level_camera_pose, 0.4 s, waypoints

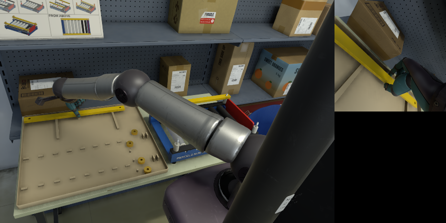R -316 681 848, 23 97 12, -38 -3 92, 10, tips 15 28 124, 15 62 125, 7 44 68, -10 40 60, -21 40 54. Base. Camera 710, 8 59 80, 99 -13 0
R421670462523597512462497592010t500500500i500500500m500500500r500500500l500500500 B500500500

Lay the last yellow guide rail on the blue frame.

R422658462523597512462497592000t502520493i503481493m500500496r500501497l500501498
